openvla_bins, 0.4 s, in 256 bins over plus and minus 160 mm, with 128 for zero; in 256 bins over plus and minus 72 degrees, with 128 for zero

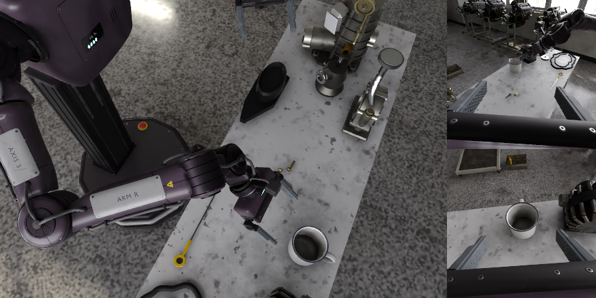R 133 155 802, 62 61 49, -47 79 -40, 110. L 109 -290 851, 13 98 -12, -99 13 -4, 110. Camera 1747, 1 -44 -90

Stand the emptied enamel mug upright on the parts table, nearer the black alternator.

done
